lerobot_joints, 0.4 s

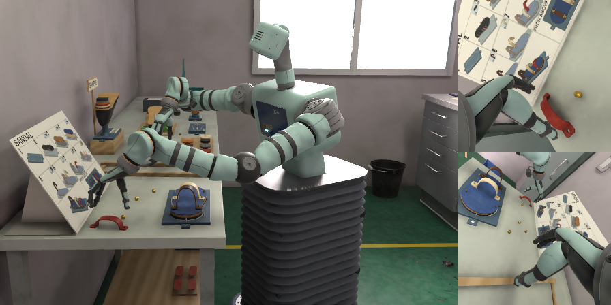R joints 51 76 -18 133 100 -93 60, 460 -217 153, 3 -3 -100, 86 51 1, 71, tips 13 -3 104, 18 81 105, 3 81 106. L joints 75 19 -19 57 55 -84 9, 733 103 64, 15 20 -97, -80 60 0, 81, tips 12 10 103, 17 -87 105, 3 -89 105. Torso joints 166. Base. Camera 1001 1307 548, -45 -85 -27, -88 47 1
{"right_j1.pos": 50.6, "right_j2.pos": 76.0, "right_j3.pos": -18.4, "right_j4.pos": 133.4, "right_j5.pos": 100.5, "right_j6.pos": -93.0, "right_j7.pos": 60.5, "right_grip.pos": 88, "right_thumb_x.pos": 12.6, "right_thumb_y.pos": -2.5, "right_thumb_z.pos": 104.4, "right_index_x.pos": 17.8, "right_index_y.pos": 81.0, "right_index_z.pos": 105.3, "right_middle_x.pos": 3.3, "right_middle_y.pos": 80.8, "right_middle_z.pos": 105.6, "left_j1.pos": 75.1, "left_j2.pos": 18.6, "left_j3.pos": -18.9, "left_j4.pos": 56.9, "left_j5.pos": 54.7, "left_j6.pos": -83.6, "left_j7.pos": 9.4, "left_grip.pos": 100, "left_thumb_x.pos": 12.4, "left_thumb_y.pos": 9.7, "left_thumb_z.pos": 103.3, "left_index_x.pos": 17.5, "left_index_y.pos": -87.3, "left_index_z.pos": 104.8, "left_middle_x.pos": 3.2, "left_middle_y.pos": -88.6, "left_middle_z.pos": 105.4, "t1.pos": 165.8, "forward.pos": 0.0, "left.pos": 0.0, "turn_left.pos": 0.0}

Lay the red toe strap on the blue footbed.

{"right_j1.pos": 52.0, "right_j2.pos": 78.5, "right_j3.pos": -21.0, "right_j4.pos": 132.7, "right_j5.pos": 98.2, "right_j6.pos": -94.8, "right_j7.pos": 73.4, "right_grip.pos": 88, "right_thumb_x.pos": 12.6, "right_thumb_y.pos": -2.5, "right_thumb_z.pos": 104.4, "right_index_x.pos": 17.8, "right_index_y.pos": 81.1, "right_index_z.pos": 105.3, "right_middle_x.pos": 3.3, "right_middle_y.pos": 81.0, "right_middle_z.pos": 105.6, "left_j1.pos": 75.1, "left_j2.pos": 18.6, "left_j3.pos": -18.9, "left_j4.pos": 56.9, "left_j5.pos": 54.7, "left_j6.pos": -83.6, "left_j7.pos": 9.5, "left_grip.pos": 100, "left_thumb_x.pos": 12.5, "left_thumb_y.pos": 9.4, "left_thumb_z.pos": 103.4, "left_index_x.pos": 17.5, "left_index_y.pos": -88.3, "left_index_z.pos": 104.2, "left_middle_x.pos": 3.3, "left_middle_y.pos": -88.7, "left_middle_z.pos": 105.4, "t1.pos": 165.8, "forward.pos": -0.1, "left.pos": 0.0, "turn_left.pos": 0.0}
